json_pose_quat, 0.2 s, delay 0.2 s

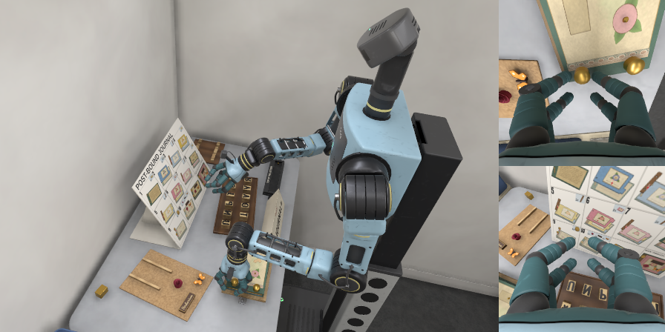R 483 -82 197, 71 27 -65, 36 -93 0, 16, tips 19 -16 131, 19 16 131, -19 16 131, -19 -16 131. L 335 195 50, 1 7 -100, -98 19 0, 27, tips 18 21 131, 19 -22 131, -19 -21 131, -19 21 131. Base. Camera 254 830 1083, 9 -76 -64, -98 -19 9
{"right": {"position": [0.483, -0.082, 0.197], "rotation": [0.074, -0.893, -0.165, -0.412], "gripper": 0.016, "thumb": [0.019, -0.016, 0.131], "index": [0.019, 0.016, 0.131], "middle": [-0.019, 0.016, 0.131], "ring": [-0.019, -0.016, 0.131]}, "left": {"position": [0.335, 0.195, 0.050], "rotation": [0.027, -0.634, 0.772, 0.021], "gripper": 0.027, "thumb": [0.018, 0.021, 0.131], "index": [0.019, -0.022, 0.131], "middle": [-0.019, -0.021, 0.131], "ring": [-0.019, 0.021, 0.131]}, "base": [0.000, 0.000, 0.000]}

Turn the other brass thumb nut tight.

{"right": {"position": [0.482, -0.083, 0.197], "middle": [-0.019, 0.016, 0.132]}, "left": {"position": [0.318, 0.188, 0.050], "rotation": [0.011, -0.942, 0.334, 0.036], "ring": [-0.019, 0.022, 0.131]}}
